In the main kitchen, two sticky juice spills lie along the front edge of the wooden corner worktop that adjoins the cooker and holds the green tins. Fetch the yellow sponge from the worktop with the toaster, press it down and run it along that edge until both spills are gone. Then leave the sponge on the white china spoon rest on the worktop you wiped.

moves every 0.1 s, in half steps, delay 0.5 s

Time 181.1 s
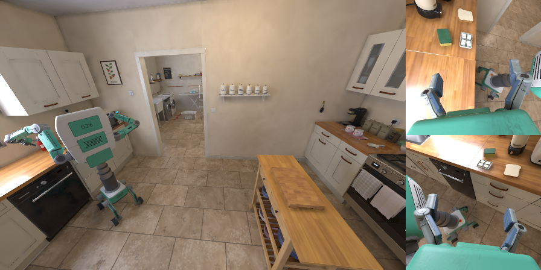C528 R128682695431561460474530592116e228699742 L009689595526566571590457508116e077631567

L496506502498500501500
L490522511496500502500e487506501
L481542526495500504500e481508498
L474560539493498508500e474512496
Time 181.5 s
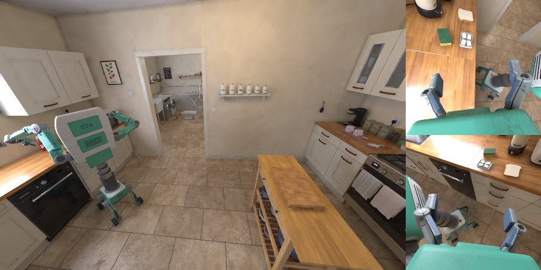C528 R128682695431561460474530592116e228699742 L009689595526566571590457508116e076631566

L471574551492498510500e471516498
L469582563491498513500e466520498
L469586572492498517500e462522498
L471584581494496520500e461524496
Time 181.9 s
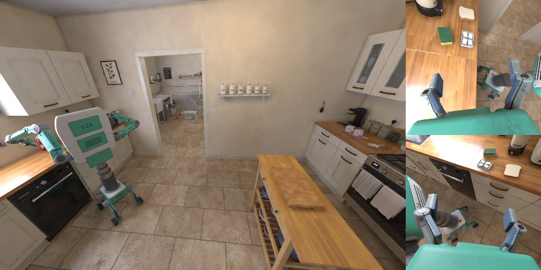C528 R128682695431561460474530592116e228699742 L008692597525568569590458508116e075631567

L475578589497496523500e461524496
L476566592500494524500e461526496
L479550593503494525500e463526495
L484534589507492525500e466524494
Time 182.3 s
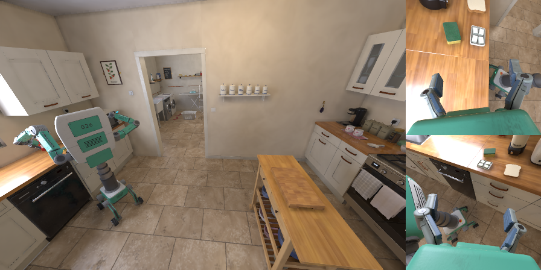C528 R128682695431561460474530592116e228699742 L001709610519574565593466512116e069634566

L488518583509492524500e471522494
L489506571510490522500e472520493
L492498559510492517500e478518495
L493492543510492513500e482516495
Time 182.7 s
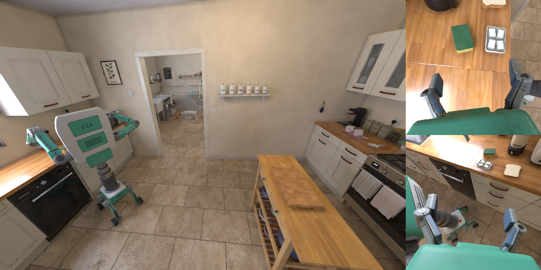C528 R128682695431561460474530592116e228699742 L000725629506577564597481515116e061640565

L496492526509494509500e488512497
L499492512e491508500
Le495504503
hold
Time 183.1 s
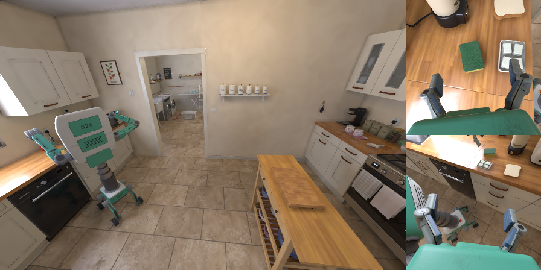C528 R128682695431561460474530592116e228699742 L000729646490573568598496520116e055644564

hold
hold
L501498497
hold
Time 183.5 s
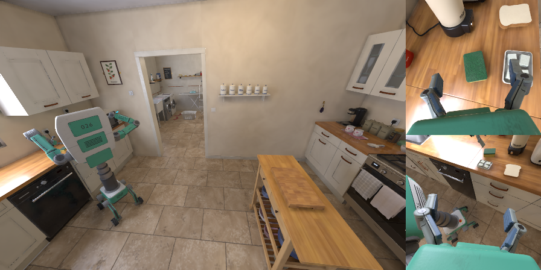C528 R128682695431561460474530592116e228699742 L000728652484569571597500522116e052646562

L502496495
hold
hold
L500496496
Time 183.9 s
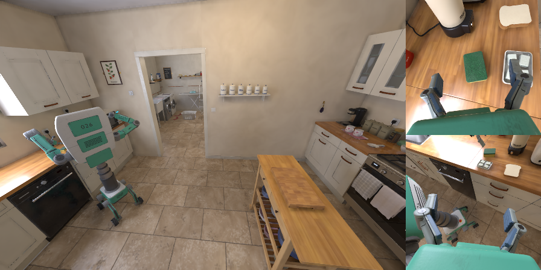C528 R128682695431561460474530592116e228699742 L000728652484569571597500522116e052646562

hold
L501498497500500500495
L499510503
L495526509500500500487
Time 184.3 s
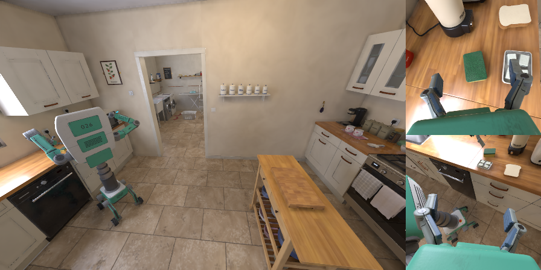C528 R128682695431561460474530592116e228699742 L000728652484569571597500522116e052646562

L494546516
L492560521500498500482
L493564523
L492562521501500502496
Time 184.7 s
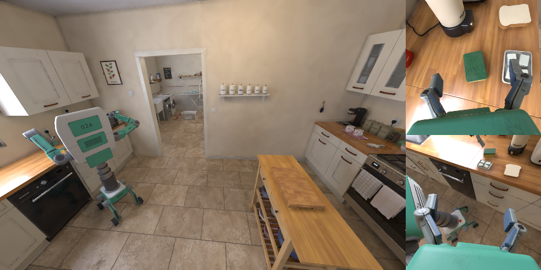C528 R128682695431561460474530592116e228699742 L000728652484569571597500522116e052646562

L495550518501500502500
L496536511
L498516505
hold
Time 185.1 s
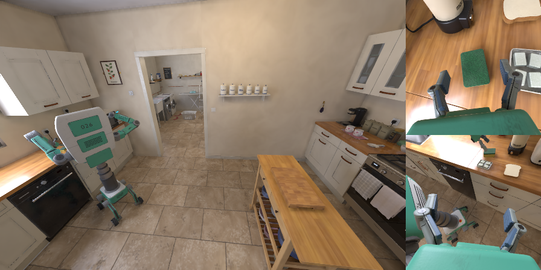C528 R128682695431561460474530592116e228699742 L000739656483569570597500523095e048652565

hold
L503496497500500500460
L501498497500500500460
L501498497500500500460
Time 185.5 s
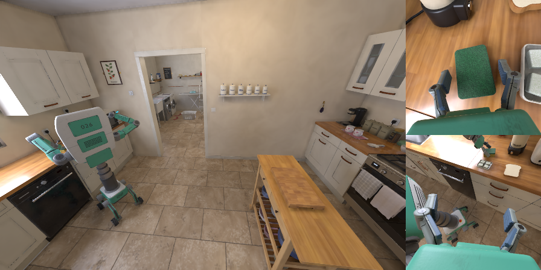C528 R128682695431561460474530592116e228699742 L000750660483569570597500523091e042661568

L501498497500500500460
L501496497500500500478
hold
hold
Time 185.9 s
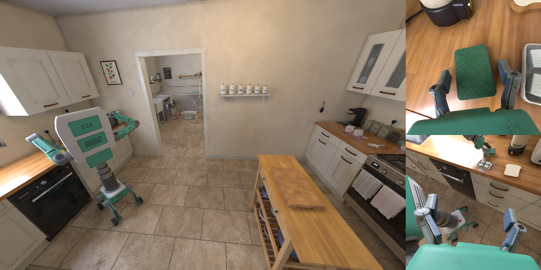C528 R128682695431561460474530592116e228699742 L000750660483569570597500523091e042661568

L500498496500500500492
hold
hold
L501498497
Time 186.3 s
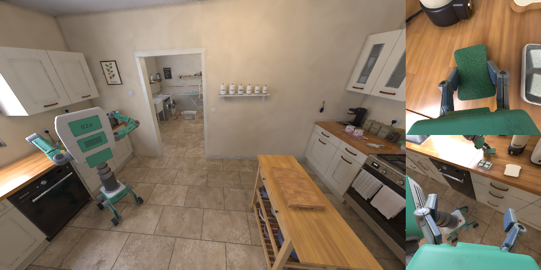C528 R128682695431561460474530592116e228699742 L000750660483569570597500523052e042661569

hold
hold
L501482497
L501462497
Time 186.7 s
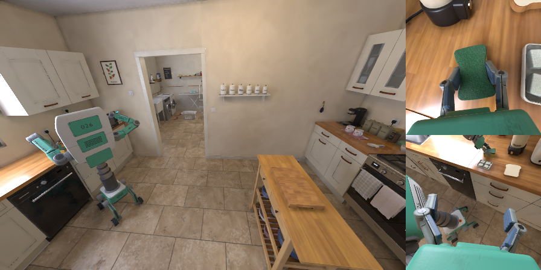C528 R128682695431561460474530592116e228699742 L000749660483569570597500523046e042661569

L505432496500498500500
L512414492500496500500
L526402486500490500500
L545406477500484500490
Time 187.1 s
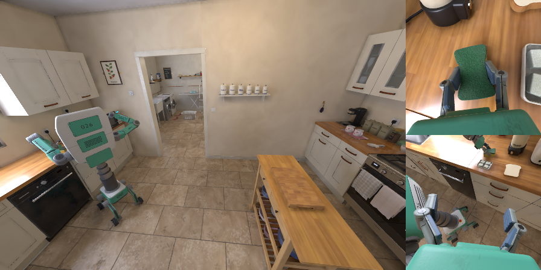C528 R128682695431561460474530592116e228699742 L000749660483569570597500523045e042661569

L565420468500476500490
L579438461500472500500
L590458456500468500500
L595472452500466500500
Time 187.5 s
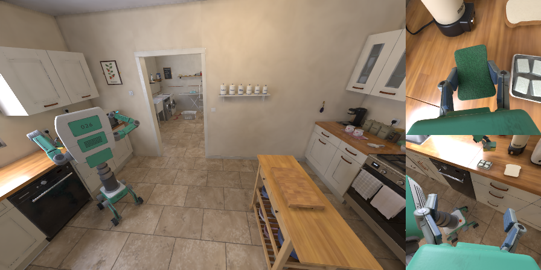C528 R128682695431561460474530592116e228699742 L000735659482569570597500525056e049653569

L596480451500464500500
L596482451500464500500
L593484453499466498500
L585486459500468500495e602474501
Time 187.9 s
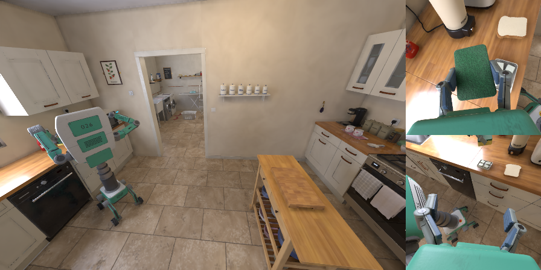C528 R128682695431561460474530592116e228699742 L005720653469569565591500542063e066636565

L581488461500470500500e529486458
L579490457499470498500e475494432
L566490461498476496500e466500445
L547490472499482498500e475502470
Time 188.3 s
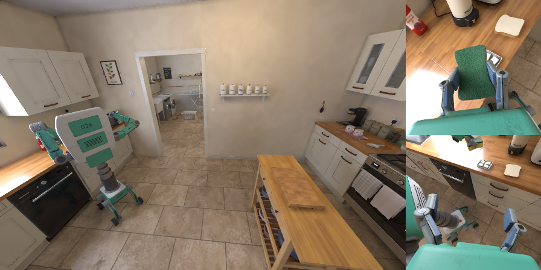C528 R128682695432561460474530592116e227699742 L025715643453569556577500564049e085625558

L528494485499490498500e486502489
Le492502502
L504498500500500500500
hold
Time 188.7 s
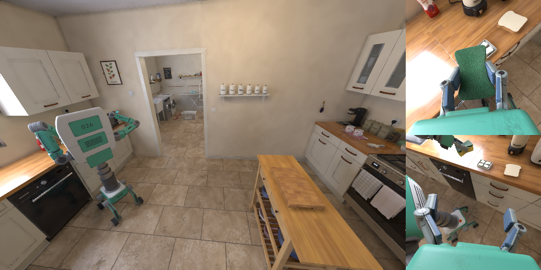C528 R128682695431561460474531592116e227699742 L042713635442569544560500580046e094621550

hold
hold
B500499498
B499494492
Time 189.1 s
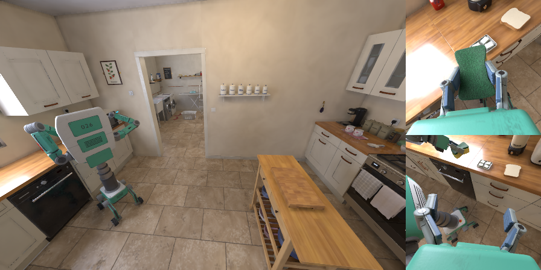C528 R128682695431561460474530592116e227699742 L047712632440569540555500583046e092621545

B498487484
B497480476
B496474469
L507496506 B495468462
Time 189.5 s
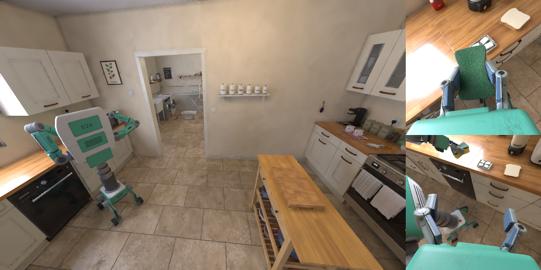C528 R128682695431561460474530592116e227699742 L047712632440569540555500583046e092621546

B494463454
B492458447
B491454441
B490449435
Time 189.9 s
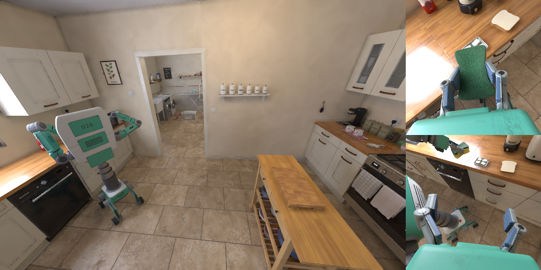C528 R137681700430561464479530593116e237699742 L053712642442569543560500580046e093621552

B489445430
B488441426
B488438422
B487436419
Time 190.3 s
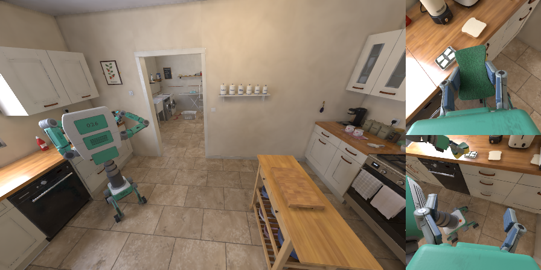C528 R164682714425561474492530595116e267699741 L073712668449569551571500571046e099621572

B486434417
B485433416
B485433415
B485433414
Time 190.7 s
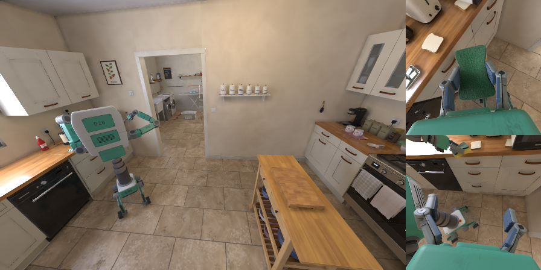C528 R207682726421561491512530595116e311699732 L108712701461569560584500555046e112621600

B486433415
B487434417
B487436419
B487439422
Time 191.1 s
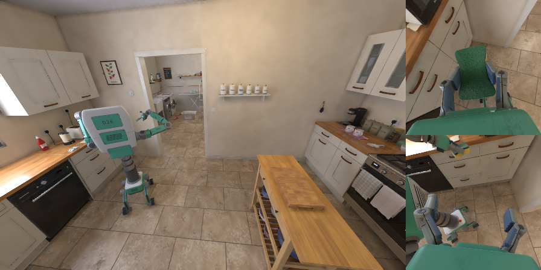C528 R259682729421561510535530589116e361699710 L157712729476569568595500532046e136621630

B488442426
B489445431
B490449436
B491453441
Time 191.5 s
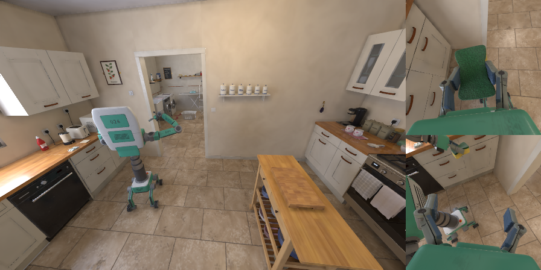C528 R311682719426561529556531577116e405699675 L212712744494569572600501508046e167621653

B492458447
B494464454
B495470461
B496475468
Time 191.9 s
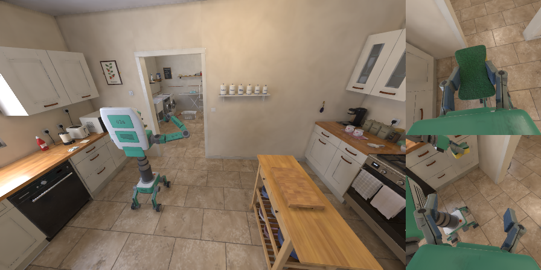C528 R352682700434561544571531564116e435699636 L261712746509569572599501487046e198621667

B497481477
B498487485
B499494492
B502498495
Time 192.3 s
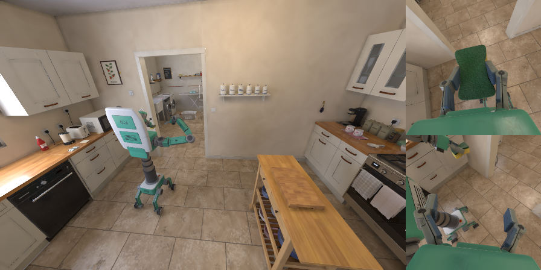C528 R379682682441561554580531552116e451699605 L295712740520569569596501472046e222621672

B507498492
B512495485
B518492476
B525489468
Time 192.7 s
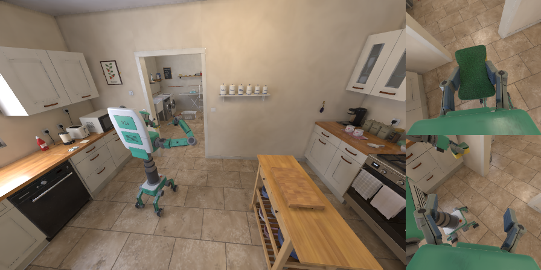C528 R388682673445561557583530547116e457698590 L308712737524569568594501466046e233621674

B531487461
B535485454
B539483447
B544481441
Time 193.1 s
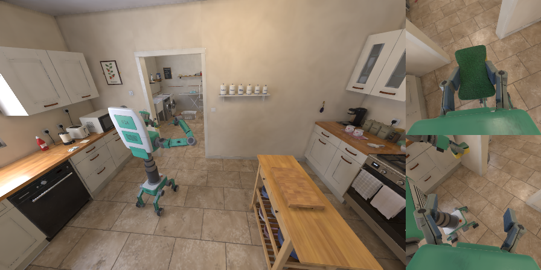C528 R391681673447561559584530544116e458699587 L313712740527569567593500463046e237621677

B548479436
B552476431
B555474426
B558473422
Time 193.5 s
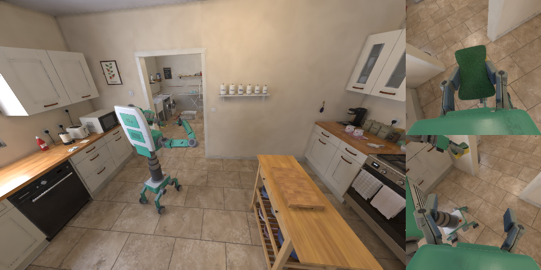C528 R408682671455561565589530533116e462699577 L339712747535569563587500451046e254621693

B560472419
B561471417
B562470416
B563470415
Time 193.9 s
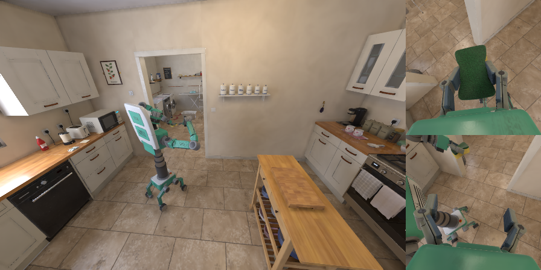C528 R432681665468561573594530516116e467699563 L379712753547569555576500435046e284621715

B564470414
B563470415
B561471417
B559472419
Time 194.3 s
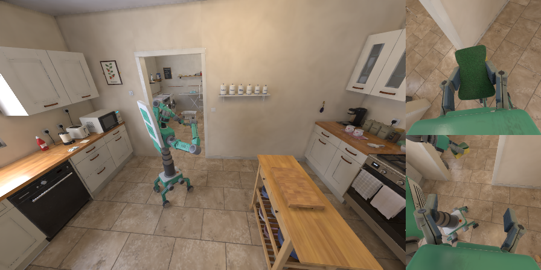C528 R459682651487561578595530493116e469699543 L429712749558569542559500419046e327621735

B558473422
B555474426
B552476429
B549478434
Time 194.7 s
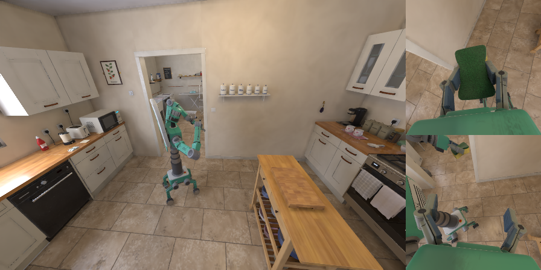C528 R484682629507561579590530469116e466699522 L479712731567569527537500407046e376621744

B545480440
B540482446
B535485453
B530487460
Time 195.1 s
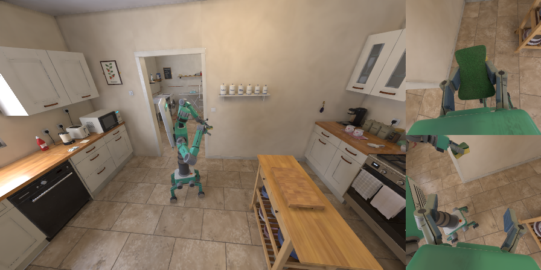C528 R501682604524561575581530450116e459699505 L519712705571569511515500401046e422621741

B525489467
B520492474
B514495482
B507497490
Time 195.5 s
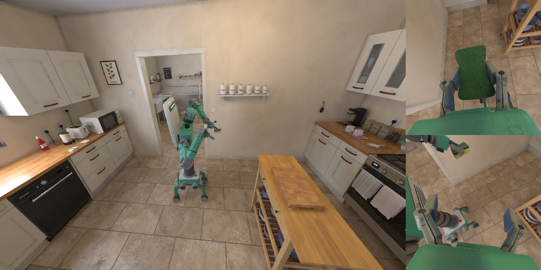C528 R509682584537561570571531436116e451699492 L544712680572569498497501400046e457621731

B503499497
B506502500
B512505500
B520507500
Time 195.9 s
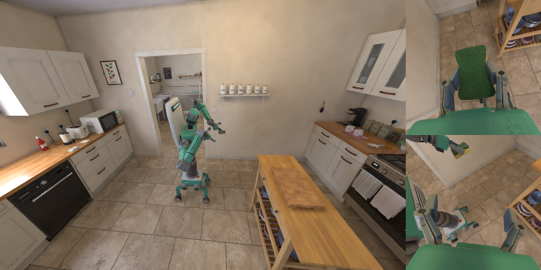C528 R512682572543561567565531430116e445699486 L556712664572569492488501401046e476621723

B527508500
B535510499
B541513499
B546515499
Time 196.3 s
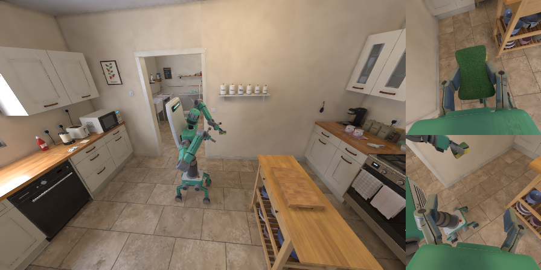C528 R513681571544561566564530429116e446699485 L558712663572569491487500401046e480621722

B551516499
B556517499
B561519499
B564520499
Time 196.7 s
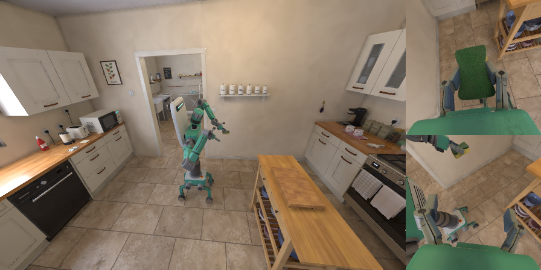C528 R526682573544561566564530429116e457699487 L571712665572569491487500401046e491621724

B566521499
B568521499
B570522499
B571522499
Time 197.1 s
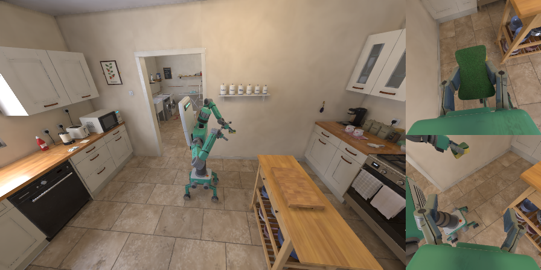C528 R549682577544561566564530429116e478699491 L595712669572569491487500401046e514621727

B570522499
B569521499
B567521499
B565520499
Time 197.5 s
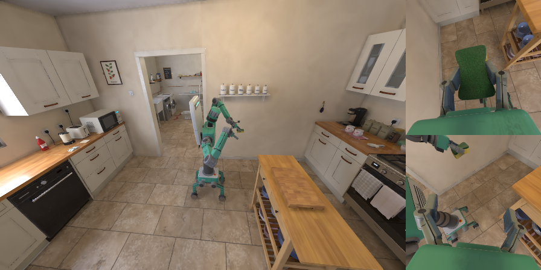C528 R578682582544561566563530429116e506699496 L624712674572569490486500401046e543621732

B561519499
B557518499
B552517499
B547515499
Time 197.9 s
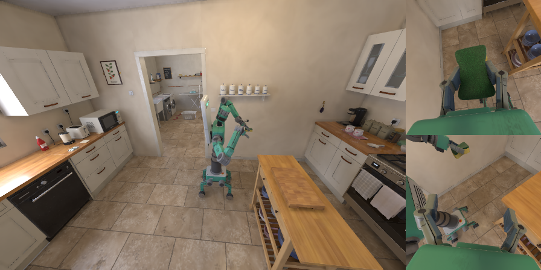C528 R609682587545561566563530429116e537699501 L655712678572569490486500401046e574621737

B542513500
B536511500
B529509499
B522507499
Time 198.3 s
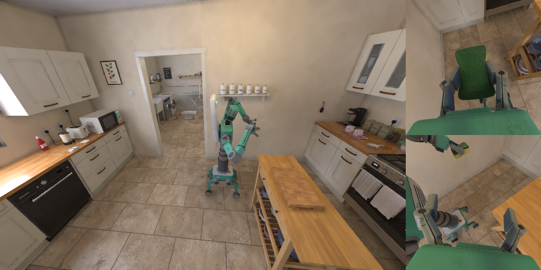C528 R635682591545561565563530429116e563699505 L682712682571569490486500401046e601621741

B514505500
B507502500
hold
hold
